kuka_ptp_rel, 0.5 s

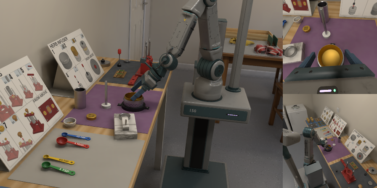R joints 44 10 2 142 -109 26 -41, 315 -355 70, 13 -68 -72, -98 -19 0, 100. Torso joints 465. Base. Camera 1668 -102 651, -91 -14 -39, -17 98 4

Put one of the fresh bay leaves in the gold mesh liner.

PTP_REL {A1 8.04, A2 -5.91, A3 -7.52, A4 -3.39, A5 -4.89, A6 -11.12, A7 -3.16}
GRIP(48.9)
